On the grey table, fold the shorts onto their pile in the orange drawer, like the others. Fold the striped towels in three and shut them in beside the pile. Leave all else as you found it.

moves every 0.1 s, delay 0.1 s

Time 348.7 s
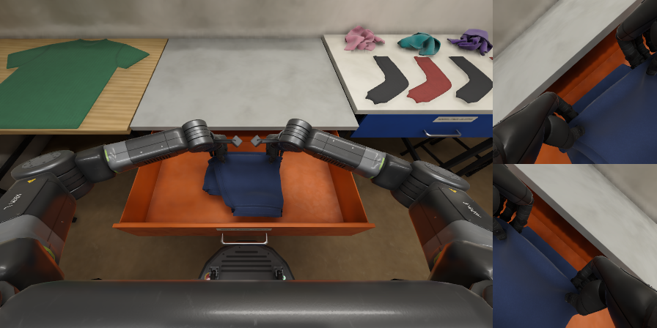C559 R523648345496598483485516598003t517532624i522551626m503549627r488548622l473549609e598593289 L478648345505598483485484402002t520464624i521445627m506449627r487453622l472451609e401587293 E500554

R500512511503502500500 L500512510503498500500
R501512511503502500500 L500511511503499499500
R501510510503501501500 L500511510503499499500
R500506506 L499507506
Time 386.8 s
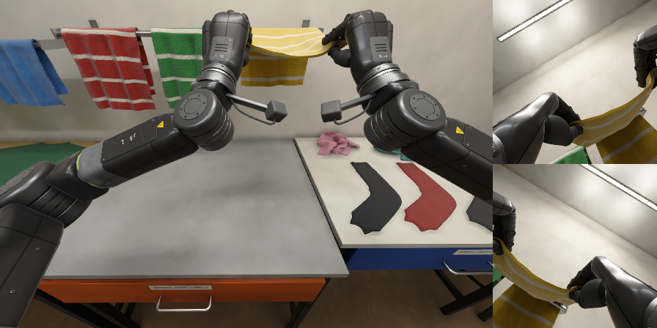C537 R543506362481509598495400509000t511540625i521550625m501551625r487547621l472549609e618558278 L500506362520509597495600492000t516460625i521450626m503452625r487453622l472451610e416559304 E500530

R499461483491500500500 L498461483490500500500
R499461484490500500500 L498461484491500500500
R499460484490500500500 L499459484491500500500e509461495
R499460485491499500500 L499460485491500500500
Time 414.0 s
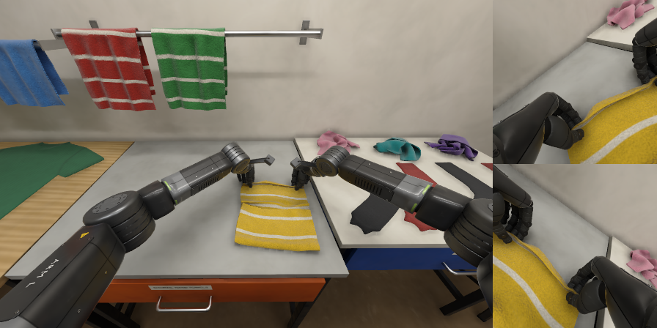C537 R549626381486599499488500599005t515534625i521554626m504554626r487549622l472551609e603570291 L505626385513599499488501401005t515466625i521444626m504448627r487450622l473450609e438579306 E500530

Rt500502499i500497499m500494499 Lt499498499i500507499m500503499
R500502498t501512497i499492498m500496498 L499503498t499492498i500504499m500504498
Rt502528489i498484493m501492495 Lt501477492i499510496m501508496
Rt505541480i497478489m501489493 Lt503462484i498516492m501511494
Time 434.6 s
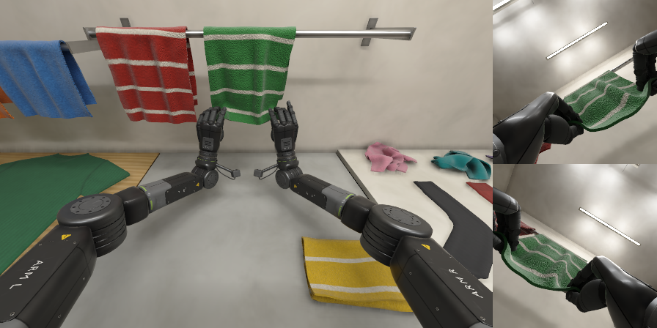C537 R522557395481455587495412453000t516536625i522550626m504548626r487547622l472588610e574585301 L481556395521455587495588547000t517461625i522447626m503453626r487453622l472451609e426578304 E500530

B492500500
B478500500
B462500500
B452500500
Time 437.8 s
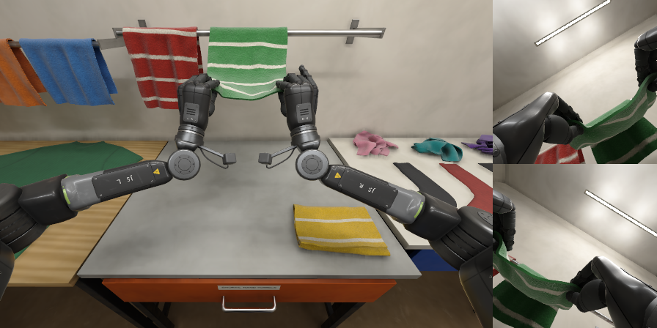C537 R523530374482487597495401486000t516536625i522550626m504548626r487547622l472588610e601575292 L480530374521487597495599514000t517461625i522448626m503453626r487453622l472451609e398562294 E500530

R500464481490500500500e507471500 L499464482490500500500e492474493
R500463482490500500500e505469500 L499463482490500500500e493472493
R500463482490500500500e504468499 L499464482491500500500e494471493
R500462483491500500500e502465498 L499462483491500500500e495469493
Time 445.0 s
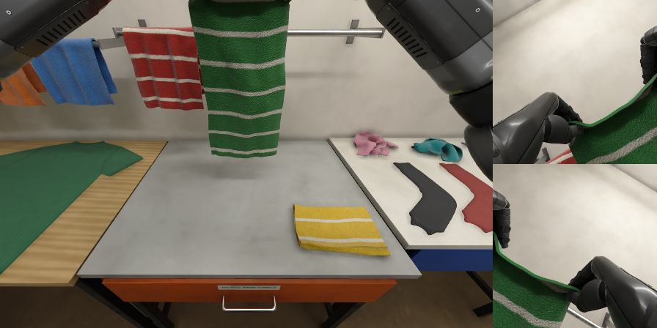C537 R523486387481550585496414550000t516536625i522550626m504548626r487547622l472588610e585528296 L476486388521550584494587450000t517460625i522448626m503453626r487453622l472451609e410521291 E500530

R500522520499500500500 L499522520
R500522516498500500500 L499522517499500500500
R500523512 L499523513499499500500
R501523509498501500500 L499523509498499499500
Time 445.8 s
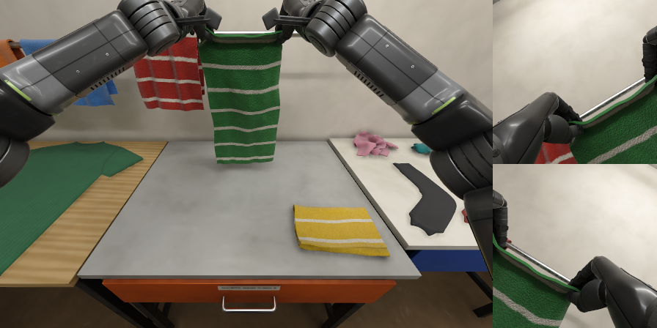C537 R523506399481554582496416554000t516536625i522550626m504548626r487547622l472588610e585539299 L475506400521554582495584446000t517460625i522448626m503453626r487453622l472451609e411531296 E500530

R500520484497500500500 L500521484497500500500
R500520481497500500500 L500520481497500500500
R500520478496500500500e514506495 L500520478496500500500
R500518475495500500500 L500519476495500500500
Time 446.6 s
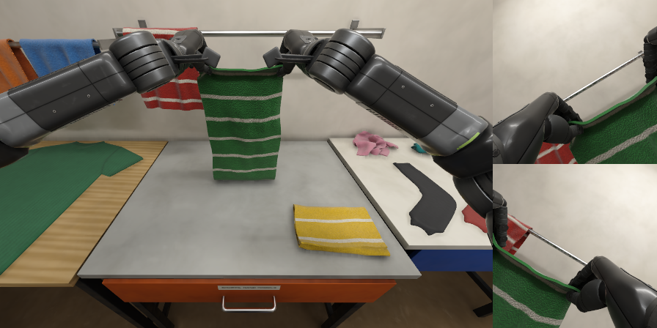C537 R523524383481563576496423563000t516536625i522550626m504548626r487547622l472588610e596546295 L475524383521562575495577437000t517460625i522448626m503453626r487453622l472451609e399537292 E500530

R500516469490499500500 L500517470490500500500
R500514470490500500500 L500515470489500500500
R500515469489500500500 L500515469489500501500e491495491
R500516469488500500500 L500515469489500501500e491495491
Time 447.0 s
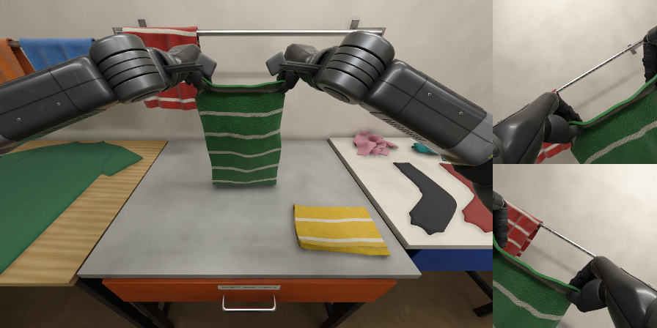C537 R523531370481572567496432573000t516536625i522550626m504548626r487547622l472588610e601546293 L475531371521572566494568427000t517460625i522447626m503453626r487453622l472451609e395536288 E500530

R500516469488500499500 L500516469489500500500e494496493
R500518470488500499500 L500518469488500500500e493498493
R500517471489500500500 L500517470488500500500
R500519471489500500500 L500519471488500500500
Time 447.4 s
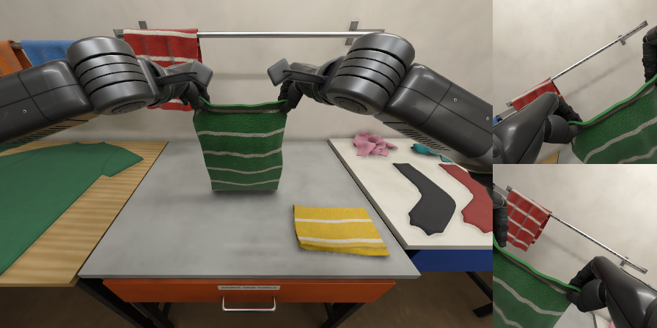C537 R523539358481582554496444583000t516536625i522550626m504548626r487547622l472588610e603545291 L475539358521581554494556418000t517460625i522447626m503453626r487453622l472451609e391535285 E500530

R500519471489500500500e505499496 L500519472489500500500
R500522472489500500500e505500496 L500522472489500501500
R500523474490500500500 L500523474490500501500
R500525475490500500500 L500525476490500500500
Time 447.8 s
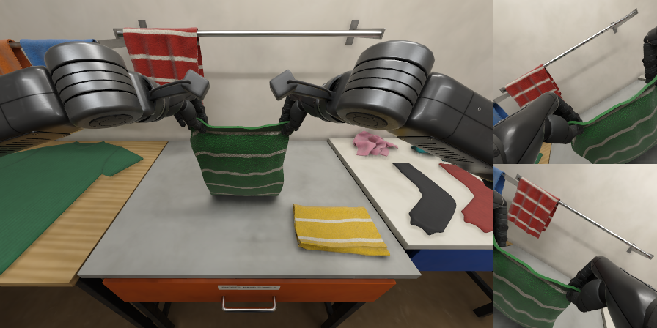C537 R523548345480589541496458590000t516537625i522550626m504548626r487547622l472588610e605546289 L475548346521589540494542410000t517460625i522447626m503453626r487453622l472451609e389535283 E500530

R500527477490500500500 L500527477490500500500
R500527478490500500500 L500527478490500500500
R500527480491500500500 L500527479491500500500
R500527481491500499500 L500528481491500500500e496506498
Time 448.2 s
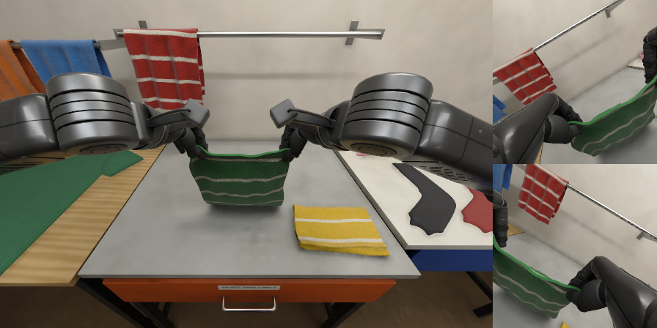C537 R522560335480594528497471596000t516537625i522550626m504548626r487547622l472588610e607549289 L475560336521594528494529405000t517460625i522447626m503453626r487453622l472451609e387538282 E500530

R500528482492500500500 L500528482492500501500e496505499
R500526484493500500500 L500526484493500501500
R500524486494500500500 L500523487494500500500
R500521488494500500500e503506498 L500521489494501500500
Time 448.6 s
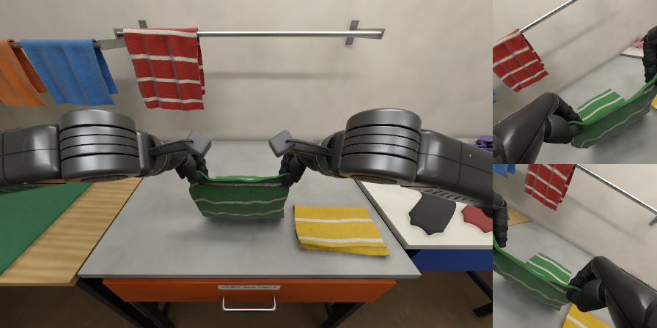C537 R522571328480596517497482598000t516537625i522550626m504548626r487547622l472588610e608554288 L475572328520597517494518402000t517460625i522447626m503453626r487453622l472451609e386541282 E500530

R500518491495500500500 L500518490495500500500
R500514492496500500500 L500514492496500500500
R500510494 L500510494
R501506496 L500506496
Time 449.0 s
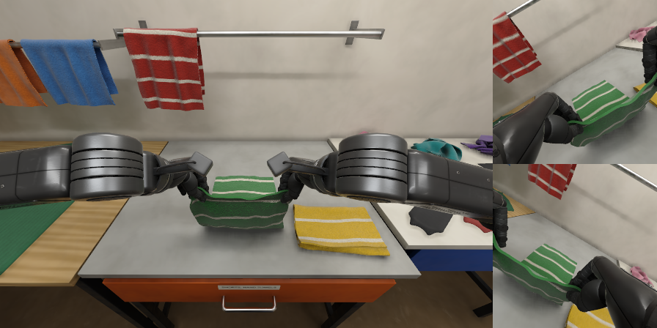C537 R522580324480597510497489599000t516537624i522551626m504548626r487547622l472588610e609556288 L475580324520597510494511401000t517460625i522447626m503453626r487453622l472451609e385544282 E500530

R500502498499500500500 L500502498499500500500
R500500499
L500499499
hold
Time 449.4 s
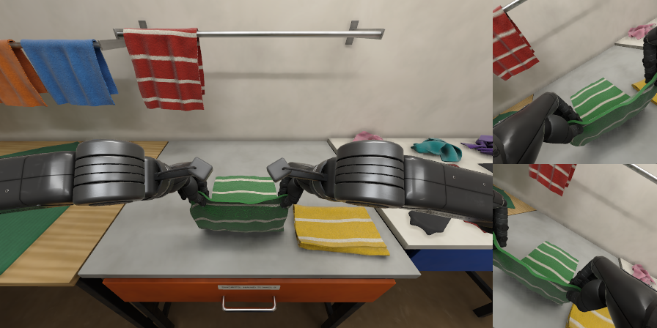C537 R522582323480598509497490599000t516537624i522551626m504548626r487547622l472588610e609557288 L474582324520598508494510401000t517460625i522447626m503453626r487453622l472451609e385545282 E500530

hold
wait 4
R500501498 L500501498
R500504497 L500504498
R500508497499500500500 L500508497499500500500
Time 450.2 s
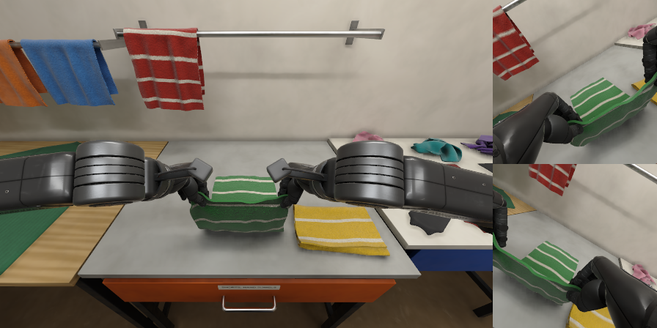C537 R522582323480598509497490599000t516537624i522551626m504548626r487547622l472588610e609557288 L474582323520598508494510401000t517460625i522447626m503453626r487453622l472451609e385545282 E500530

R500511496498500500500 L500511496497500500500
R500514496497500500500 L500514496497500500500
R500517496496500500500 L500517496497500500500
R500519497496500500500 L500520497496500500500e500506501
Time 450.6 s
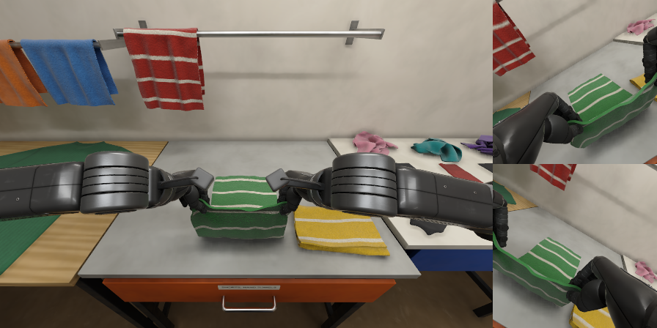C537 R522588321480598506497493600000t516537624i522551626m504548626r487547622l472588610e610560287 L474588322520598505494507400000t517460625i522447626m503453626r487453622l472451609e384547282 E500530

R501520498496500500500 L500520498495500500500
R501520500495500500500 L500520500495500500500
R500521502495500500500 L501520502495500500500
R500520505495500500500 L500519505495500500500
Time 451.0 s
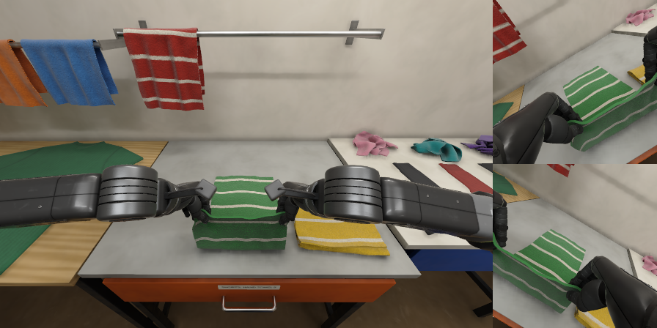C537 R522596321480598499497500600000t516538624i522551626m504548626r487547622l472588610e610564287 L474597322520598498494499400000t517460625i522447626m503453626r487453622l472451609e385550283 E500530

R500518507495500500500 L500519507495500500500
R500517509495500500500e499504501 L500517510495500500500
R500516511495500500500 L500516512495500500500
R500514514495500500500 L500515514495500500500
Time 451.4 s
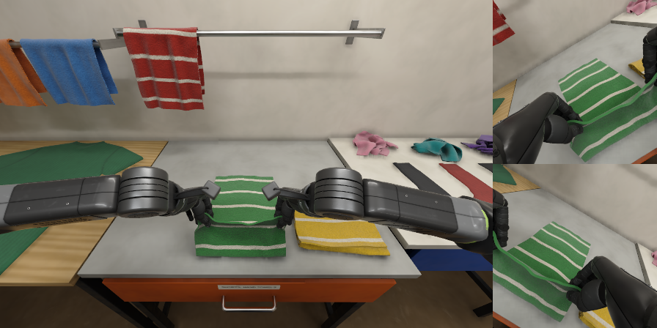C537 R522604324480598492497508600000t516538624i522551626m504548626r487547622l472588610e610568286 L474604325520598491494492401000t517460625i522447626m503453626r487453622l472451609e386554284 E500530

R500514516495500500500 L500514515495500500500
R500513516495500500500 L500513516495500500500e506502506
R500513516495500500500 L500513516495500500500
R500512516495500500500 L500512516495500500500
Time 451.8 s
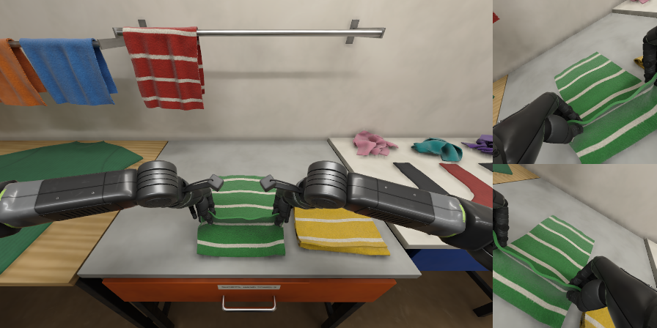C537 R522611331480597484496516599000t516538624i522551626m504548626r487547622l472588610e608570288 L475611331520597483494484401000t517460625i522447626m503453626r487453622l472451609e388557287 E500530

R501512516494500500500 L500512517495500500500
R500511516495500500500 L500511517495500500500
R500511515495500500500 L500511515495500500500
R500511514495500500500 L500510514495500500500
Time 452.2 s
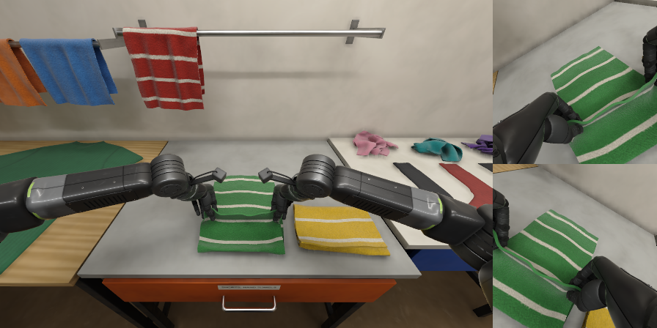C537 R522616337480595476496524597000t516538624i522551626m504548626r487547622l472588610e605572290 L474616338520595476493476403000t517460625i522447626m503453626r487453622l472451609e392559290 E500530

R500509513495500501500 L500509513495500501500
R500508512496500500500 L500508512496500500500
R500507511496500500500 L500507511496499500500
R500506509497500500500 L500505509497499500500
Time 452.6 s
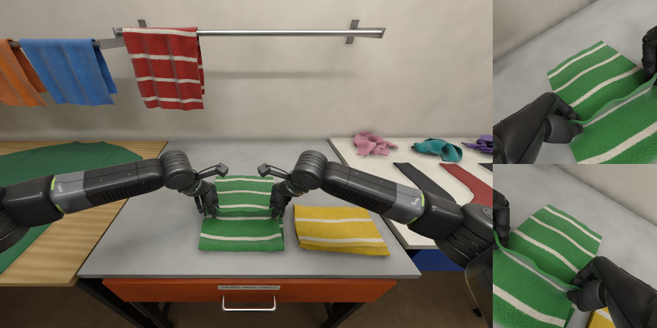C537 R522620343480593469496531595000t516538624i522551626m504548626r487547622l472588610e601574292 L474620344520593469493470405000t517460625i522447626m503453626r487453622l472451609e395561293 E500530

R500504507498501500500 L500504506498500500500
R500503504499501500500 L500503504499500500500
R501501502499500500500 L500501503499500500500
R501500501 L500500501
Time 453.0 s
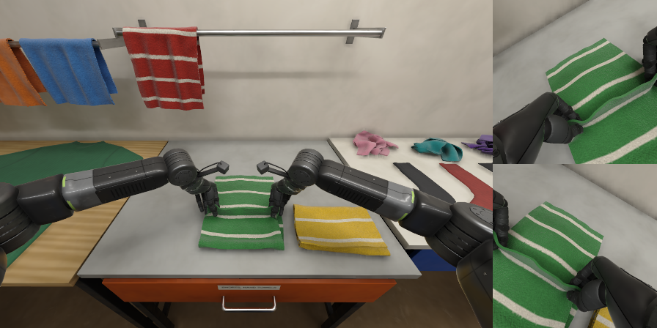C537 R522622346480592466496534594000t516538624i522551626m504548626r487547622l472588610e599575293 L475622347520592466494467406000t517460625i522447626m503453626r487453622l472451609e398562294 E500530

R500499500
hold
hold
hold
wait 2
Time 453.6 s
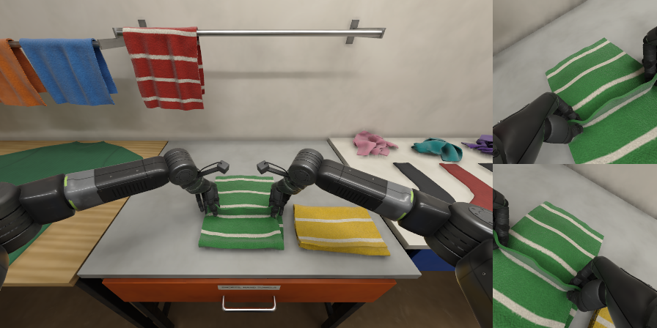C537 R522623346480592466496534594000t516538624i522551626m504548626r487547622l472588610e598575293 L475623347520592466494466406000t517460625i522447626m503453626r487453622l472451609e398562294 E500530

hold
R503499499 L503499499
R506499499 L505499499
R507499499 L507499499
R506499499 L506499499
R504498499 L504499499
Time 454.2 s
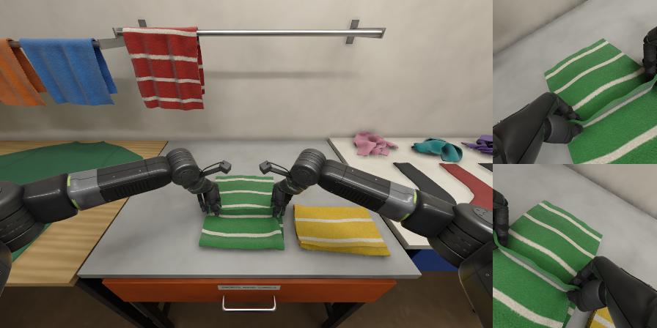C537 R524623346480592466496534594000t516538624i522551626m504548626r487547622l472588610e600575293 L476623347520592466494466406000t517460625i522447626m503453626r487453622l472451609e399562295 E500530

hold
hold
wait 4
Rt504536480i496477488m501491494r500502500 Lt504461478i497523489m502509494r500498500l499498500
Rt501517492i499497498m500506499r498515503 Lt501482491i499504498m501494499r500491501l497488502
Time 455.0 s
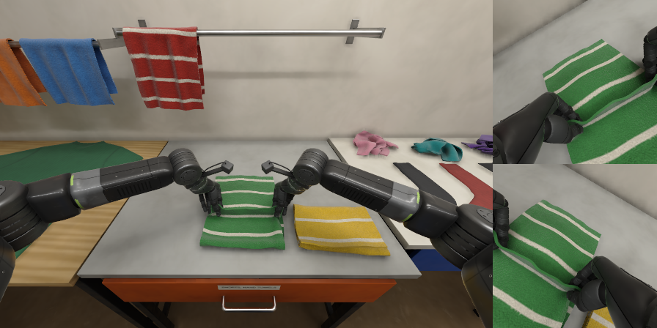C537 R525622346480592466496534594000t516538624i522551626m504548626r487547622l472588610e600575292 L477623347520592466494466406000t517460625i522447626m503453626r487453622l472451609e400562296 E500530

Rt499486500i500520501m500529503r499530502l501497500 L500498499t499514499i499481500m500474501r498475502l497474502
Rt499470501i500530500m499535501r498532500l501500500 Lt498532500i499473499m501465501r498465500l501468500
R500498499t500465501i498526499m501527499r499522498l500502499 Lt499538500i499475498m502473499r501473499l502476498
R500498499501500500500t500480500i499517498m501513497r501510498l500502499 L500498499501500500500t499522500i500483499m501485499e501496501
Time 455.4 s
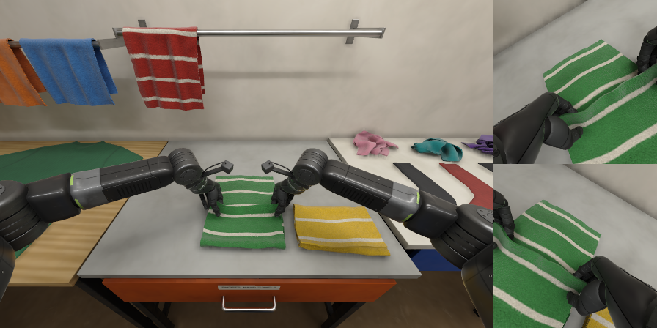C537 R525622346480592466496534594027t515528624i522568627m503572628r486574624l472586610e600575292 L477622347520592466494466406024t516470624i521431627m503430626r486430623l469426612e400562296 E500530

R500498500t500494500m502507499r501505499l501498500 L500498500t500506499i500493499m501492499r502492499l501495499
R500498500501500500500t500501500i500503500m501505499r502502499l500502499 L500498500i500498500m500495500r501494499
R500497500t500501500l500502499 L500498500501500500500t500499500m500496500
R500497499501500500500m500502500l499504499 L500497499
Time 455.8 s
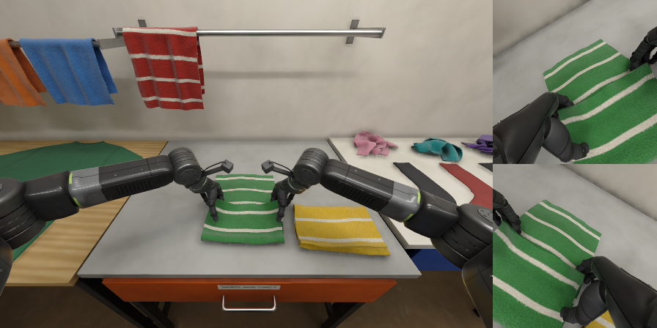C537 R525622346480592467496533594062t515508625i521585625m505586625r487585622l473584611e600574292 L477622347520592466494467406061t515491624i521415625m504415625r488414621l472413610e400561296 E500530

Rm500498501 L500497499501500500500
R500497499501500500500 L500497499m500501500r499501500
R500497500501500500500 L500497500501500500500m500502500r499502501
R500497500502500500500m499499500 L500497500
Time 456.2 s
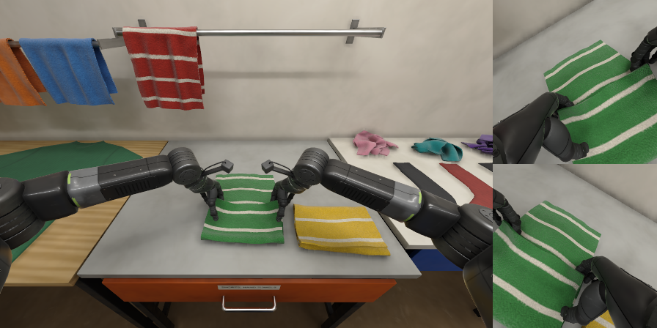C537 R525621346480592468496532595061t515509624i521585626m505585625r488585621l473586610e601574292 L477621347520593468494468405062t515491624i521415625m504413625r488412621l472413610e400561295 E500530

R500497500 L500496500502500500500m500502500r500502500
R500496500502500500500l500502499e501495500 L500496499r500501500
R500495500502500500500l500501499 L500496500502500500500
R500495500502500500500l500502499 L500495500502500500500
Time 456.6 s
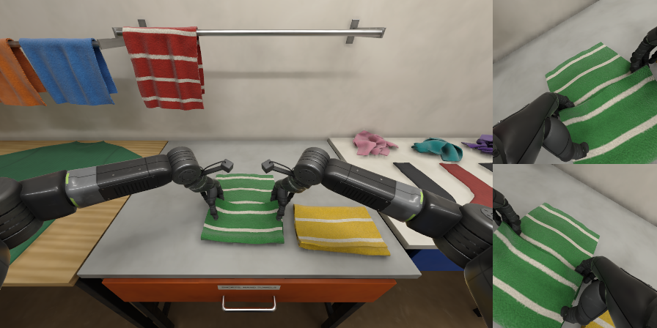C537 R525620347480593470496530595061t515509624i521585626m504585625r488585621l473586610e601573292 L477620347520593469494470405060t515491624i521415625m504415625r487415621l472413610e399560295 E500530

R500495500502500500500l499502499 L500495500502500500500
R500494501503500500500 L500494501503500500500
R500491502503500500500 L500491502503501500500
R500488502503499499500 L500488503504501500500
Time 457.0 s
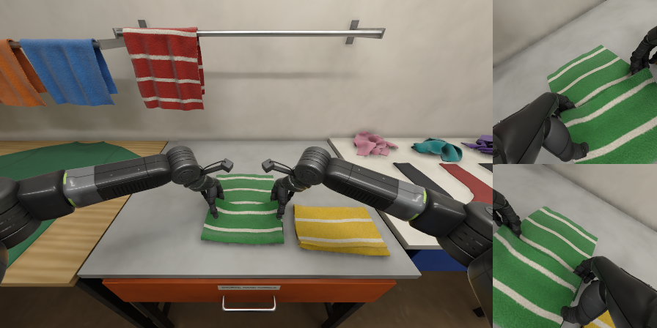C537 R525619347480594473496527596061t515509624i521585626m504585625r488585621l473584611e602572292 L477619348520594472494473404060t515491624i521415625m504416625r487415622l472413610e399560295 E500530

R500485504504499499500 L500485504504501501500
R500484505505499499500 L500483505505501501500
R500484507505499499500 L501484507505501501500
R499487510505498499500 L500488510505501501500
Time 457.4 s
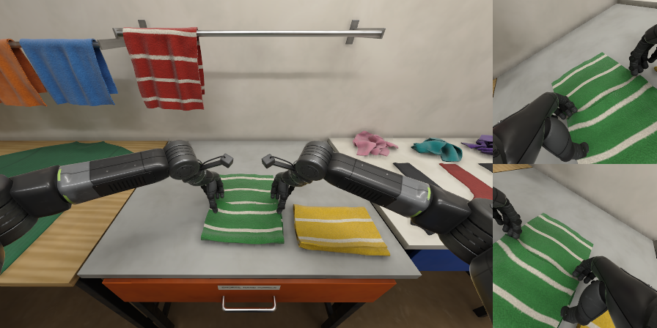C537 R525614349481596478495521598061t515509624i521585626m504585625r488585621l473583611e602570292 L477613350518596478492479403060t515491624i521415625m504416625r487415622l472413610e399558295 E500530

R499492516505499500500 L500492516505501501500
R498496524505499500500 L500495524505501501500
R497497533505499499500 L499497533505501500500
R496497539505499499500 L499498539505501500500e517500510
